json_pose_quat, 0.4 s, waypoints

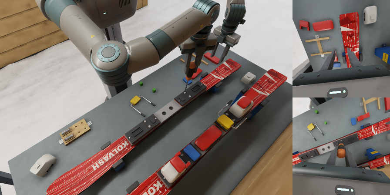R 531 102 269, 0 0 -100, 49 87 0, 29. L 489 403 143, 0 0 -100, 100 0 0, 50. Base. Camera 833 -361 801, -48 33 -81, 62 78 -4
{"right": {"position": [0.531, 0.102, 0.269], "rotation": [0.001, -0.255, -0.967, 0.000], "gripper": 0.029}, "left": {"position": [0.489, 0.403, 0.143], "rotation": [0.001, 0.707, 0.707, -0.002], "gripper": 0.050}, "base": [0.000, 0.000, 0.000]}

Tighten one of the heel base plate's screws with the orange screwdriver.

{"right": {"position": [0.531, 0.104, 0.270], "rotation": [0.002, 0.270, -0.963, 0.000], "gripper": 0.000}, "left": {"position": [0.489, 0.403, 0.144]}}
